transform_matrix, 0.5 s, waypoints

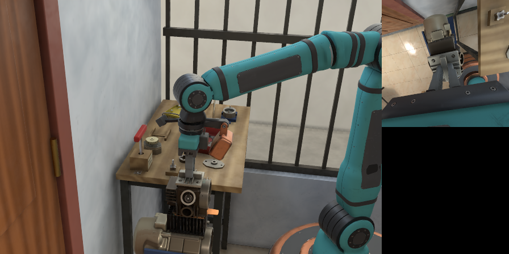R 585 152 121, 0 0 -100, -16 -99 -1, 14. Base. Camera 590 1138 712, 0 -91 -42, -100 -1 3
matrix: 0.987 -0.161 0.003 0.585 -0.161 -0.987 0.005 0.152 0.002 -0.005 -1.000 0.121; gripper: 0.014
base: 0.000 0.000 0.000

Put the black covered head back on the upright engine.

matrix: 0.987 -0.161 0.003 0.584 -0.161 -0.987 0.001 0.152 0.002 -0.002 -1.000 0.116; gripper: 0.000
